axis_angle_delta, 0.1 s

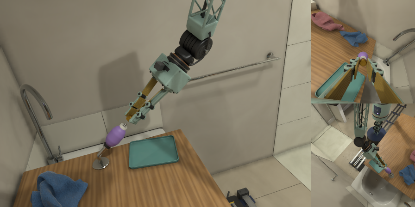R 821 504 181, 0 77 -64, 94 21 26, 26. Base. Camera 46 563 638, 86 -16 -48, -26 -96 -14

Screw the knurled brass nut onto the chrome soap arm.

position: 0.0 0.4 -0.4; gripper: 0.0
base: 0.0 0.0 0.0
